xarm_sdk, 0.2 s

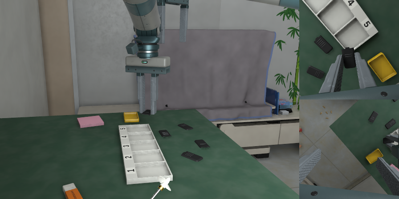R 643 53 272, 0 0 -100, 0 100 0, 128. L 614 229 61, -1 0 -100, 96 28 -1, 27. Camera 117 867 307, 59 -77 -25, -79 -61 1
right.set_servo_cartesian([643.2, 53.4, 272.0, -179.9, -0.1, 179.9])
right.set_gripper_position(850)
left.set_servo_cartesian([614.5, 229.0, 60.9, -179.4, -0.2, 106.1])
left.set_gripper_position(177)

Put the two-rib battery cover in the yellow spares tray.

right.set_servo_cartesian([643.3, 53.2, 271.8, -179.9, -0.1, 179.9])
left.set_servo_cartesian([680.4, 207.7, 49.6, -180.3, -0.2, 125.1])
left.set_gripper_position(138)
